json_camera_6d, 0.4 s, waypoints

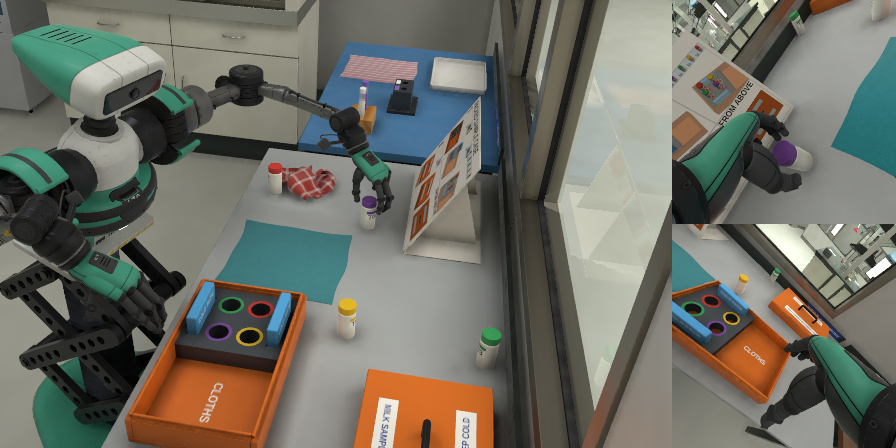R -350 151 1157, -3 83 55, 100 5 -2, 96, tips 15 -12 123, 21 106 124, 4 106 125, -13 107 122, -28 104 102. L 85 -54 1793, -3 84 54, -76 -37 53, 62, tips 15 -8 125, 24 -85 126, 6 -85 126, -10 -40 66, -21 -39 60. Base. Camera 1014, 4 -83 -55
{"right": {"position": [-0.350, 0.151, 1.157], "rotation": [0.047, -0.553, 0.832, 0.998, 0.053, -0.021], "gripper": 0.096, "thumb": [0.015, -0.012, 0.123], "index": [0.021, 0.106, 0.124], "middle": [0.004, 0.106, 0.125], "ring": [-0.013, 0.107, 0.122], "little": [-0.028, 0.104, 0.102]}, "left": {"position": [0.085, -0.054, 1.793], "rotation": [-0.643, 0.397, -0.655, -0.765, -0.372, 0.526], "gripper": 0.062, "thumb": [0.015, -0.008, 0.125], "index": [0.024, -0.085, 0.126], "middle": [0.006, -0.085, 0.126], "ring": [-0.010, -0.040, 0.066], "little": [-0.021, -0.039, 0.060]}, "base": [0.000, 0.000, 0.000]}

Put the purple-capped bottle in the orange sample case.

{"right": {"position": [-0.350, 0.151, 1.157], "rotation": [0.053, -0.551, 0.833, 0.998, 0.058, -0.025], "gripper": 0.096, "thumb": [0.015, -0.012, 0.123], "index": [0.021, 0.106, 0.124], "middle": [0.004, 0.106, 0.125], "ring": [-0.013, 0.107, 0.122], "little": [-0.028, 0.104, 0.102]}, "left": {"position": [0.085, -0.054, 1.793], "rotation": [-0.643, 0.398, -0.655, -0.765, -0.371, 0.526], "gripper": 0.052, "thumb": [0.015, -0.013, 0.125], "index": [0.024, -0.080, 0.126], "middle": [0.006, -0.080, 0.126], "ring": [-0.010, -0.041, 0.066], "little": [-0.021, -0.040, 0.059]}, "base": [0.000, 0.000, 0.000]}
